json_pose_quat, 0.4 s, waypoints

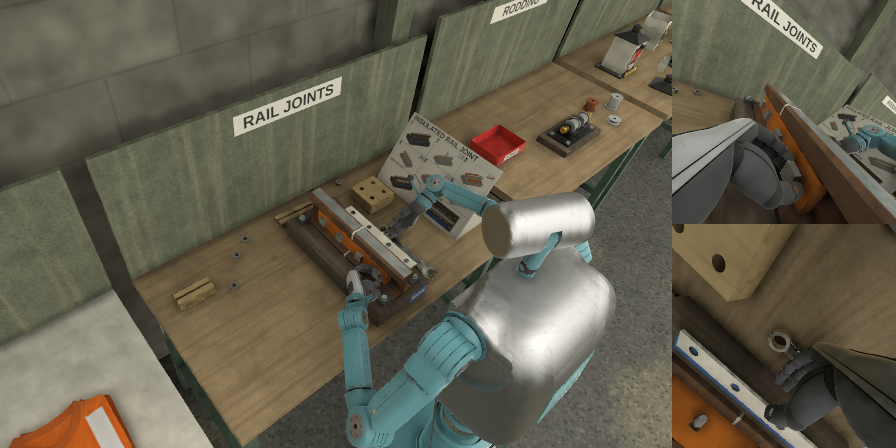R 568 -161 74, -1 100 -5, 0 -5 -100, 30, tips 15 24 125, 24 69 125, 7 69 125. L 437 47 117, 0 -94 -34, -100 0 1, 27, tips 14 -23 124, 23 -64 125, 6 -66 125. Base. Camera -119 795 1329, 48 -48 -74, -64 -77 8
{"right": {"position": [0.568, -0.161, 0.074], "rotation": [0.688, -0.726, -0.001, 0.002], "gripper": 0.030, "thumb": [0.015, 0.024, 0.125], "index": [0.024, 0.069, 0.125], "middle": [0.007, 0.069, 0.125]}, "left": {"position": [0.437, 0.047, 0.117], "rotation": [0.406, 0.582, -0.577, 0.404], "gripper": 0.027, "thumb": [0.014, -0.023, 0.124], "index": [0.023, -0.064, 0.125], "middle": [0.006, -0.066, 0.125]}, "base": [0.000, 0.000, 0.000]}

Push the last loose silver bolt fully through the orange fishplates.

{"right": {"position": [0.568, -0.161, 0.073], "rotation": [0.687, -0.727, -0.003, 0.002], "gripper": 0.029, "thumb": [0.015, 0.025, 0.124], "index": [0.024, 0.068, 0.125]}, "left": {"position": [0.436, 0.046, 0.116], "rotation": [0.406, 0.582, -0.578, 0.403], "gripper": 0.037, "thumb": [0.014, -0.021, 0.124], "index": [0.024, -0.076, 0.125], "middle": [0.006, -0.071, 0.125]}}
